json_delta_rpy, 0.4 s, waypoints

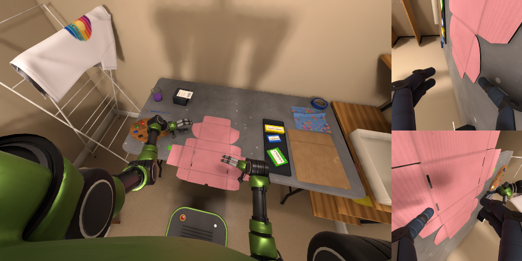R 457 -109 841, 38 64 -67, -7 74 67, 86, tips 0 -52 145, 12 51 146, -12 51 146. L 665 189 827, 47 -84 -28, 1 32 -95, 80, tips 0 49 146, 12 -47 147, -12 -47 147. Base. Camera 103 16 1650, 54 11 -83, 21 -98 0

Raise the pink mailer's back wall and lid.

{"right": {"position": {"x": -103.3, "y": 79.4, "z": -14.7}, "rotation": {"roll": -5.9, "pitch": -4.4, "yaw": 10.1}, "thumb": {"thumb_x": 0.0, "thumb_y": -0.4, "thumb_z": -0.2}, "index": {"index_x": 0.0, "index_y": 0.4, "index_z": 0.0}, "middle": {"middle_x": 0.0, "middle_y": 0.4, "middle_z": 0.0}}, "left": {"position": {"x": 23.8, "y": -0.9, "z": -3.2}, "rotation": {"roll": -3.8, "pitch": -1.7, "yaw": 1.1}, "thumb": {"thumb_x": 0.0, "thumb_y": -0.3, "thumb_z": 0.0}, "index": {"index_x": 0.0, "index_y": 0.3, "index_z": 0.0}, "middle": {"middle_x": 0.0, "middle_y": 0.3, "middle_z": 0.0}}, "base": {"forward": -0.1, "left": -0.1, "turn_left": 0.0}}
